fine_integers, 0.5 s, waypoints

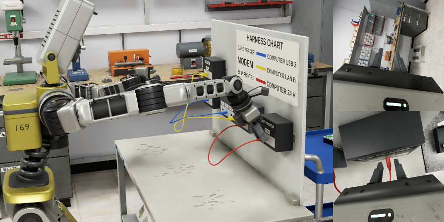R 685 -288 1008, 50 0 -86, -1 -100 0, 31. L 488 383 1112, 63 77 0, 1 0 -100, 31. Base. Camera -10 -1727 1514, 25 94 -25, 96 -26 -4
68530,-28761,100826,30332,-200,8171,3135,48843,38348,111215,-15037,5311,-5399,3090,0,0,0

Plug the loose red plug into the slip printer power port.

65697,-28777,103598,30334,-196,8153,3135,48824,38320,111218,-15037,5312,-5400,3090,9,-1,1
